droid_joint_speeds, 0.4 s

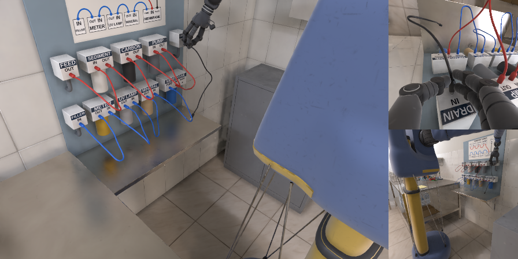R joints 98 51 -97 94 -62 8 42, 907 -282 1217, 29 35 -89, -10 94 34, 3, tips 0 -16 176, 15 6 178, -15 13 177. Torso joints 895. Base. Camera -124 678 1644, 58 -58 -57, -69 -73 4

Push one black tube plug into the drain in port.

[0.04, -0.15, -0.01, -0.23, -0.22, 0.22, 0.05, 1.00, 0.000, 0.000, 0.000, 0.000, 0.000, 0.000, 0.000, 0.000, 0.000, 0.000, 0.000, 0.000, 0.000]
